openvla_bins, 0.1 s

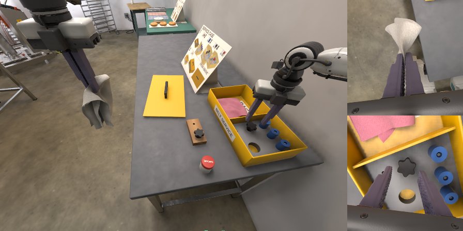R 340 17 529, 0 67 74, 94 25 -22, 50. L -243 -84 385, 0 67 74, 100 -3 3, 4. Base. Head 0 48. Camera 502, 0 -67 -74

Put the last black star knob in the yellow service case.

112 128 124 128 122 122 111 128 128 128 128 128 128 0 128 128 128 128 128
